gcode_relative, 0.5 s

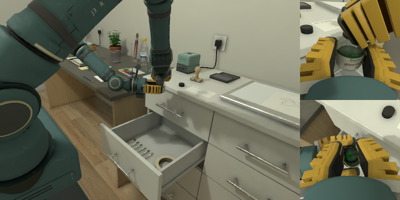R 636 2 412, 57 52 -64, 67 -74 0, 18. L 634 4 365, 67 -74 0, -74 -67 0, 38. Camera 58 -566 692, 61 67 -44, 75 -66 3

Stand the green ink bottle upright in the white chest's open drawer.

T1 G91 G1 X-0.8 Y-0.5 Z1.9 A0.0 B0.0 C0.0 S41.6
T2 G91 G1 X0.0 Y0.0 Z0.0 A0.0 B0.0 C0.0 S28.1
